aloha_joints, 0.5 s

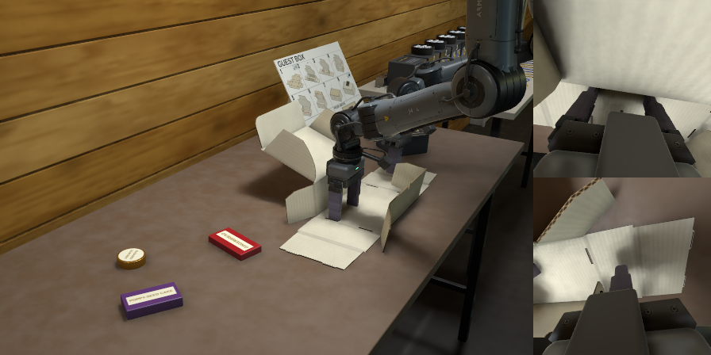R joints -16 11 -22 91 -25 -67 49, 267 -124 37, 1 10 -99, -4 -99 -10, 0. L joints -13 2 -23 82 9 -69 12, 296 120 15, 0 0 -100, -3 -100 0, 83. Torso joints 652. Base. Camera -185 1243 611, 49 -78 -39, -85 -53 1
[-0.221, 0.032, -0.407, 1.433, 0.166, -1.213, 0.216, 0.89, -0.279, 0.192, -0.380, 1.587, -0.429, -1.178, 0.859, 0.00, 0.652, 0.000, 0.000, 0.000]

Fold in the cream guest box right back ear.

[-0.220, 0.029, -0.403, 1.405, 0.158, -1.191, 0.214, 0.89, 0.009, -0.028, 0.224, 1.233, -1.025, -1.189, 0.775, 0.00, 0.652, 0.000, 0.000, 0.000]
